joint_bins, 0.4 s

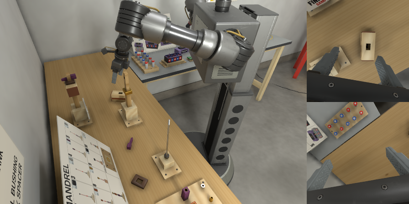R joints -22 147 27 94 -75 50 127, 472 -423 442, 0 0 -100, 0 100 0, 110. L joints 110 3 -112 99 -63 0 -12, 545 8 190, 27 -9 -96, -31 -95 0, 76. Torso joints 719. Base. Camera 398 895 724, -4 -78 -63, -100 5 0

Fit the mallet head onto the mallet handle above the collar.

128 128 128 128 128 128 128 255 95 95 118 86 126 119 154 175 128 128 128 128
